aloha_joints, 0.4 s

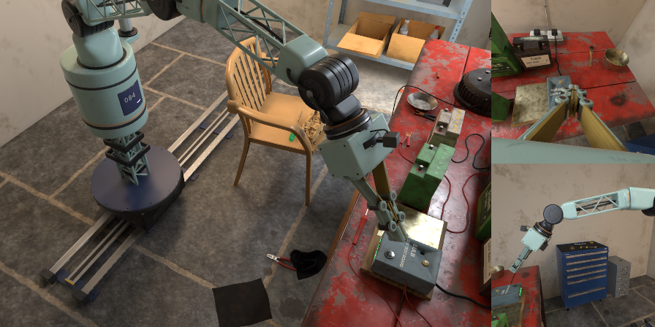R joints 17 63 37 0 39 0, 1264 -383 163, 63 -19 -75, -29 -96 0, 0. Torso joints 155. Camera 1201 -905 822, -33 60 -73, 88 48 0
[0.301, 1.092, 0.649, 0.002, 0.679, -0.005, 0.00, 0.155]

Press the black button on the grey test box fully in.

[0.302, 1.090, 0.667, 0.005, 0.644, -0.009, 0.00, 0.155]
